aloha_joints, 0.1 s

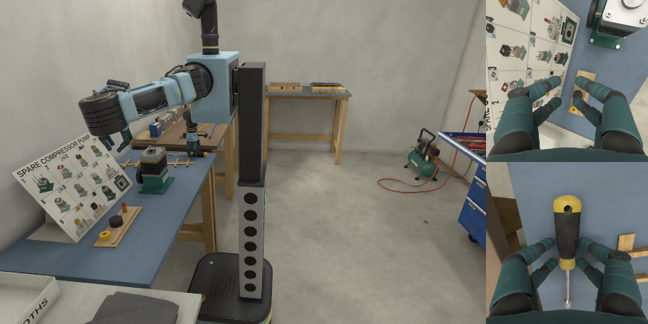R joints 47 83 -102 115 54 -45 -43, 265 -370 21, 0 0 -100, -1 100 0, 35, tips 19 -26 131, 19 25 131, -19 23 131, -19 -23 131. L joints 76 62 -83 136 -112 82 -93, 398 166 270, 27 -7 -96, -94 -24 -25, 19, tips 18 19 130, 19 -16 129, -19 -16 129, -19 17 129. Torso joints 826. Base. Camera -204 1111 667, 11 -90 -42, -99 -12 0
[1.325, 1.084, -1.442, 2.365, -1.960, 1.436, -1.626, 0.17, 0.018, 0.019, 0.130, 0.019, -0.016, 0.129, -0.019, -0.016, 0.129, -0.019, 0.017, 0.129, 0.826, 1.450, -1.788, 2.006, 0.942, -0.790, -0.745, 0.31, 0.019, -0.026, 0.131, 0.019, 0.025, 0.131, -0.019, 0.023, 0.131, -0.019, -0.023, 0.131, 0.826, 0.000, 0.000, 0.000]

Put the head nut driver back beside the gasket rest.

[1.258, 1.110, -1.536, 2.295, -2.001, 1.360, -1.630, 0.27, 0.018, 0.023, 0.131, 0.019, -0.023, 0.132, -0.019, -0.023, 0.132, -0.019, 0.023, 0.131, 0.833, 1.469, -1.782, 2.029, 0.949, -0.804, -0.750, 0.40, 0.019, -0.031, 0.131, 0.019, 0.030, 0.131, -0.019, 0.030, 0.131, -0.019, -0.030, 0.131, 0.824, 0.000, 0.000, 0.000]
